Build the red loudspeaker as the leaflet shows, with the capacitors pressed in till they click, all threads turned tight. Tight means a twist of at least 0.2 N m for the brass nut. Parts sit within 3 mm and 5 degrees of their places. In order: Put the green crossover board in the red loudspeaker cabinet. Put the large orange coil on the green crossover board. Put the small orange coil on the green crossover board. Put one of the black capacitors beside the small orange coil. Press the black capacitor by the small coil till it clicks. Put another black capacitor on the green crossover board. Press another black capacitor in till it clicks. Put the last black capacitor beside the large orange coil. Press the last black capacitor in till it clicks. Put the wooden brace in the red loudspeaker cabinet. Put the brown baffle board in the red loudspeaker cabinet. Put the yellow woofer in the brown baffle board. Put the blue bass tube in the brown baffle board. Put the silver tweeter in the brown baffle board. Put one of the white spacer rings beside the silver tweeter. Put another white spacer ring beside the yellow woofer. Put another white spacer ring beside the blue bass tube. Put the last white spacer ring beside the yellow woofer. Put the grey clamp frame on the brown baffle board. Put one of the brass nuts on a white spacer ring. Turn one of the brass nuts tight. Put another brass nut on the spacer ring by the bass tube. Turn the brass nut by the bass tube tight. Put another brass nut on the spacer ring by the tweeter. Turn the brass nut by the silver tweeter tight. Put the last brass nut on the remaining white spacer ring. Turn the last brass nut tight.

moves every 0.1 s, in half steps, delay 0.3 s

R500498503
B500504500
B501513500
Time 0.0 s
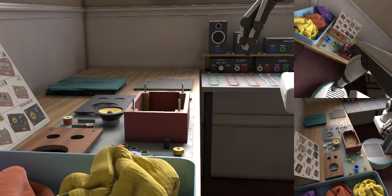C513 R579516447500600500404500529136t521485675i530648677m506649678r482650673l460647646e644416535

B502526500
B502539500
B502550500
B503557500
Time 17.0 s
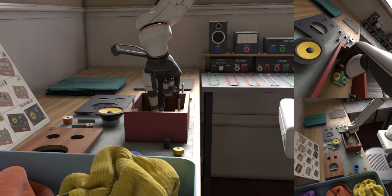C513 R507571525502600499514501599008t521551676i533581677m508581677r485561579l469560572e582436482

Rt500499500i500501500m500501500
Rt500499500i500502500m500502500
Rt500499499i500502499m500502499
Rt500498500i500503500m500503500
Rt500498500m500502500
Rm500503500r500499502l500499502
R500482500t500498500i500501500r500498506l501498505
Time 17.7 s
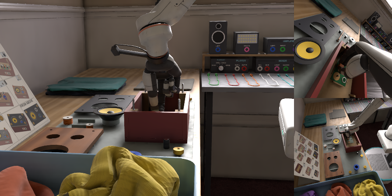C513 R507571525502600499514501599013t521549676i533584677m508583677r485561579l469560572e582436482

R497454500i500502500m500502500r501498505l501496506
R490428500r501498509l500499505
R477416501500498500500i501501500r500499507l500500505
R460418500r500499507l501500504
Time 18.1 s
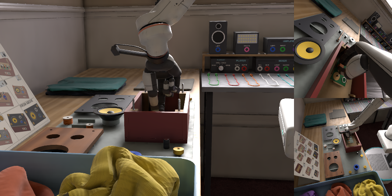C513 R507567525502600499514501599019t521546676i533586678m508587677r486559585l469557577e585435482

R443432500500498500500l501500502
R424456501500496500500t500499501l501500502
R407476501502496501500l500500502
R397496501500496503500
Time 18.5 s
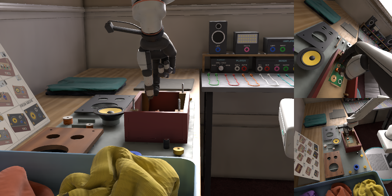C513 R500551525502600499513501599020t521546676i534587678m508587678r486557592l469557582e588434481

R396510503500496503500l500499501
R398520504500494503500l501499501
R399528502
R400532501499496504500
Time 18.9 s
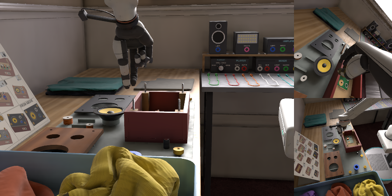C513 R477548525502600500511500599021t521545677i534587678m508587678r486557593l469556584e572442482

R400534501499494504500
R403534503502494504500
R410536503502496504500
R426538502501496506500
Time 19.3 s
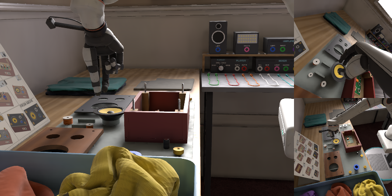C513 R455555525502600499507500600021t521545677i534587678m508587678r486557593l470556584e555458483

R449536502
R472526501
hold
R499500502
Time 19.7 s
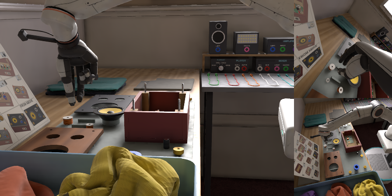C513 R439563525501600500505500600021t521545677i534587678m508587678r486557593l470556584e543477484

hold
hold
R502500501t500495500i500506501m501506501
R502504501t500492500i500509501m501509501
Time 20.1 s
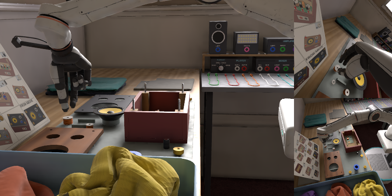C513 R437564525500600500504500600021t521545677i534587678m508587678r486557593l470556584e542479484

R503524500i500507500m500507500
R503542500
R503548500
R502538501
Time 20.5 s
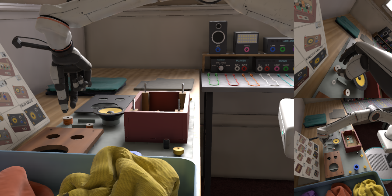C513 R437568525499600500504500600036t521538677i534595678m509595678r486557593l470556584e542479484

R502518501
hold
R503498500
hold
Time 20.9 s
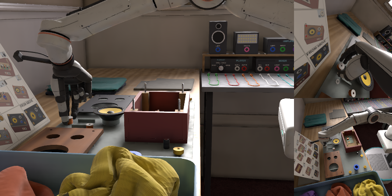C513 R437575525500600500504500600037t521537677i534595678m509595678r486557593l470556584e541483484

R502498501t501504500i500498500m500497500
Rt501507500i500495500m500495500
hold
Rt500505500i500495500m500495500
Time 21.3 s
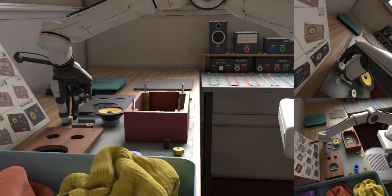C513 R437575525499600500504500600036t521538677i534595678m509595678r486557593l470556584e541483484

Rt500505500i500495500m500495500
Rt499500500i499500500m500495500
Rt500504498i499498499m500499499
Rt501511497i499496499m500497498r500500497l500500497
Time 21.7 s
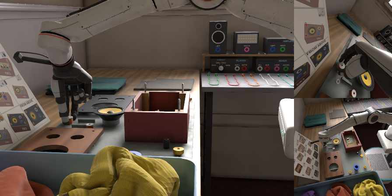C513 R437575525499600500504500600024t522543677i534589678m509589678r486557593l470556584e541483484

Rt501515496i499494499m500496498r500500496l501500496
Rt501511497m500497498r500500496l501501496
R504494501i499494498m500496498r500500496l501501496
R510470500499502502500t501510497r500500496
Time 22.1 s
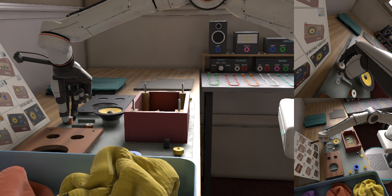C513 R437575525499600500504500600022t522545676i534590678m509588678r486557591l470556582e541483484

R520442497499508502500i499493498r500501496l500501497
R546424492500518500500t501512497m500495498r499501496l500501497
R574428485500528497500t501514497i499492498m500494498r499501496l500501497
R596434481500540497500r499501496l500501497
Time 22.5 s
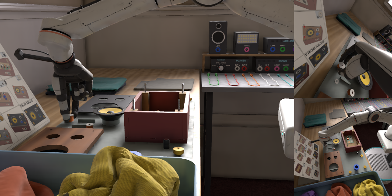C513 R439569525498600500507500600022t522545676i534590678m509588677r487557586l470557578e543478484

R606446481500548497500t501514496r500501497l500501497
R610458479500554497500r500502498
R607464480500560497500
R599472484498562496500r499502499l500501499
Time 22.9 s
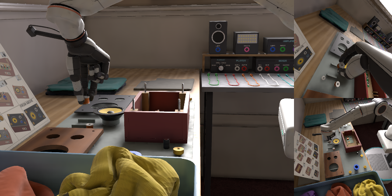C513 R460554521498600500539501592022t522546677i534590678m509588677r486558581l469559573e552462482

R590480487498562496500
R578486488498560496500
R570486490499560494500
R563490492498562496500
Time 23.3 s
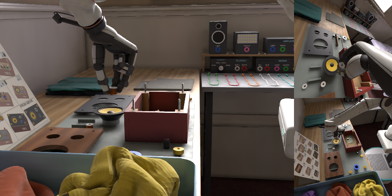C513 R478549518497600501572502570022t522546676i534590678m509588678r485560580l469560572e559454482

R556494494498562496500
R551498495498562496500
R546502494497562498500
R542506497497560498500
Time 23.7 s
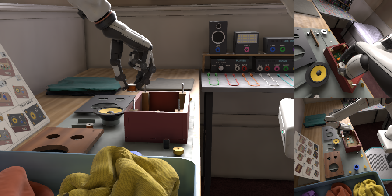C513 R493547516498600501597501525022t522546676i534590678m509588678r485560580l469560572e561452486

R540510497498560499500
R534520498498560499500
R531530498497560500500
R527546500497552500500
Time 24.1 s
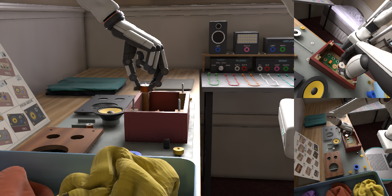C513 R501549515499600501599501485022t522546676i534590678m509588678r485560580l469560572e563451491

R522556501497544500500
R513558500497528500500
R507550500499514502500
R506530499
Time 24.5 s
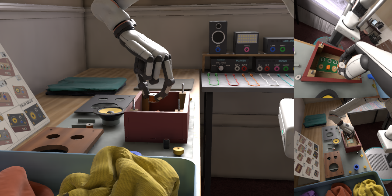C513 R506559515500600501585501448022t522546676i534590678m509588678r485560580l469560572e565451497

hold
hold
hold
hold
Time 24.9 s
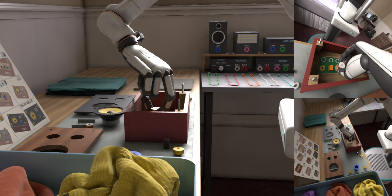C513 R507566515499600500582501442022t522546676i534590678m509588678r485560580l469560572e563453498

R499500502
R496502502
R497502500
R500502500
R501504498
